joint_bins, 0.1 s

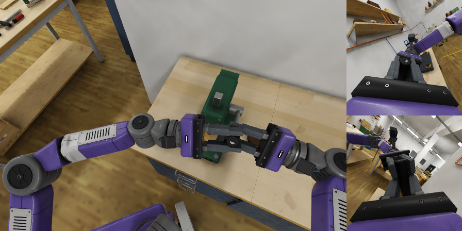R joints -27 -45 -70 99 37 92 38, 194 -433 431, 66 75 7, 48 -50 72, 28. L joints -24 69 68 83 41 23 34, 169 -425 456, -51 -85 13, -66 29 -70, 27. Torso joints 232. Camera 64 -272 855, 47 -10 -88, -34 -94 -8

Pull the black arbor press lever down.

131 125 131 132 126 126 121 2 132 132 133 135 126 124 118 1 128
